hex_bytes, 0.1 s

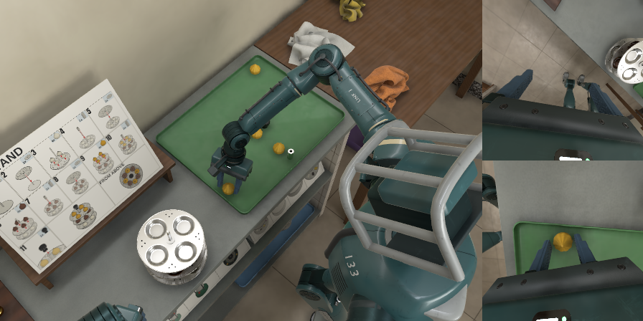R -45 1262 672, -12 97 -22, -90 -1 43, 44. L -225 988 164, 0 100 0, 28 0 96, 110. Base. Camera 1292, -1 86 52, 100 1 0

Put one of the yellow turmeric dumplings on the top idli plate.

800800800800800800989800800800800800800000800800800
